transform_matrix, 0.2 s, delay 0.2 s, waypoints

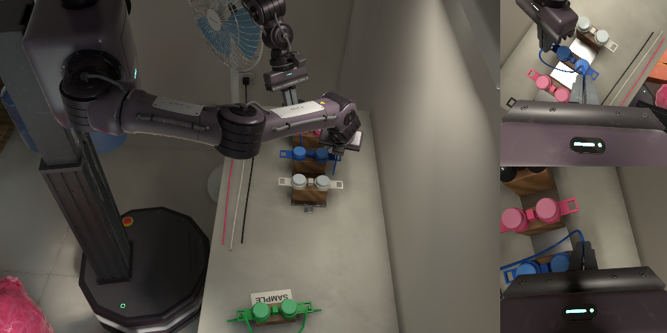R 671 -77 90, 19 46 -87, 93 -38 0, 3. L 538 -21 196, 16 -48 -86, -95 -31 0, 3. Base. Camera 304 -945 1057, 8 65 -76, 99 -13 -1
right matrix: 0.328 0.925 0.190 0.671 0.804 -0.379 0.458 -0.077 0.496 0.002 -0.868 0.090; gripper: 0.003
left matrix: 0.268 -0.950 0.159 0.538 -0.822 -0.312 -0.477 -0.021 0.502 -0.003 -0.865 0.196; gripper: 0.003
base: 0.000 0.000 0.000

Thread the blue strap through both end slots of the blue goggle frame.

right matrix: 0.331 0.925 0.188 0.671 0.800 -0.380 0.463 -0.076 0.500 -0.003 -0.866 0.091; gripper: 0.017
left matrix: 0.265 -0.952 0.155 0.538 -0.822 -0.307 -0.479 -0.020 0.503 -0.001 -0.864 0.197; gripper: 0.000
